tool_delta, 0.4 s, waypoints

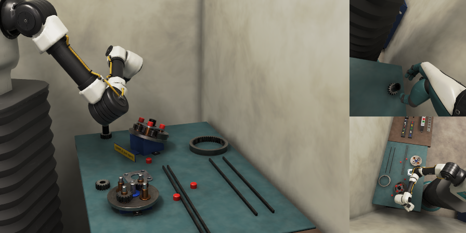R -272 535 1607, -2 100 1, -97 -2 25, 45, tips 15 17 124, 23 77 125, 6 77 125, -10 41 66, -22 39 59. Base. Camera 1491, 0 33 94, 100 1 0

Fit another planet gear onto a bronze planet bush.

R449362553500500499505t500497500i500502500m500502500r500500500l500500499 B500500500
